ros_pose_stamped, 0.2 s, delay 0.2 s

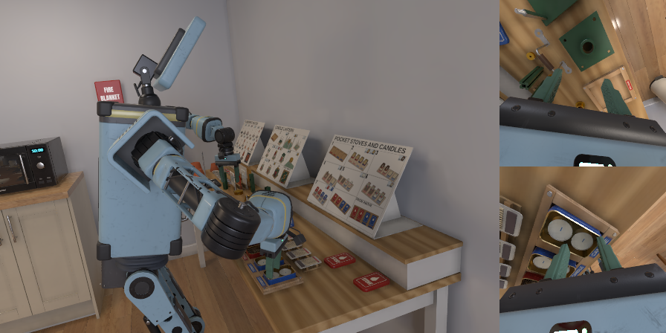R 298 -294 847, -11 10 -99, -71 -71 0, 46. L 344 294 988, 0 -1 -100, -70 71 0, 67. Base. Camera -11 -1135 1386, 30 93 -23, 94 -33 -10
right_pose: {position: {x: 0.2977, y: -0.2941, z: 0.8470}, orientation: {x: -0.921, y: 0.382, z: 0.068, w: 0.026}}
right_gripper: {position: 0.0464}
left_pose: {position: {x: 0.3444, y: 0.2940, z: 0.9878}, orientation: {x: 0.380, y: -0.925, z: 0.003, w: 0.002}}
left_gripper: {position: 0.0672}
base: {forward: 0.0000, left: 0.0000, turn_left: 0.000}

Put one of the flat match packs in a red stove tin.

right_pose: {position: {x: 0.3348, y: -0.2673, z: 0.8687}, orientation: {x: -0.959, y: 0.280, z: 0.046, w: 0.024}}
right_gripper: {position: 0.0534}
base: {forward: 0.0000, left: -0.0001, turn_left: 0.000}
